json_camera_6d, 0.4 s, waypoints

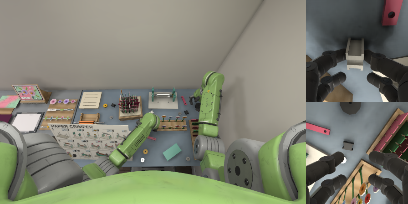R 280 18 811, 0 47 88, 56 73 -39, 32, tips 18 -24 147, 18 24 146, -18 24 146, -18 -23 146. L -98 181 883, -35 32 88, -34 83 -44, 15, tips 18 13 147, 18 -18 149, -18 -23 146, -18 23 146. Base. Head 0 62. Camera 895, 0 -47 -88
{"right": {"position": [0.280, 0.018, 0.811], "rotation": [0.831, -0.489, 0.264, 0.556, 0.735, -0.389], "gripper": 0.032, "thumb": [0.018, -0.024, 0.147], "index": [0.018, 0.024, 0.146], "middle": [-0.018, 0.024, 0.146], "ring": [-0.018, -0.023, 0.146]}, "left": {"position": [-0.098, 0.181, 0.883], "rotation": [0.872, 0.454, 0.182, -0.341, 0.832, -0.438], "gripper": 0.015, "thumb": [0.018, 0.013, 0.147], "index": [0.018, -0.018, 0.149], "middle": [-0.018, -0.023, 0.146], "ring": [-0.018, 0.023, 0.146]}, "base": [0.000, 0.000, 0.000], "head": [0.000, 1.081]}

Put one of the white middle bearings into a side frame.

{"right": {"position": [0.280, 0.018, 0.811], "rotation": [0.831, -0.489, 0.264, 0.556, 0.735, -0.389], "gripper": 0.033, "thumb": [0.018, -0.025, 0.146], "index": [0.018, 0.024, 0.146], "middle": [-0.018, 0.024, 0.146], "ring": [-0.018, -0.023, 0.146]}, "left": {"position": [-0.092, 0.140, 0.832], "rotation": [0.850, 0.496, 0.178, -0.386, 0.815, -0.433], "gripper": 0.001, "thumb": [0.018, 0.000, 0.141], "index": [0.018, 0.000, 0.142], "middle": [-0.018, -0.024, 0.146], "ring": [-0.018, 0.023, 0.147]}, "base": [0.000, 0.000, 0.000], "head": [0.000, 1.081]}
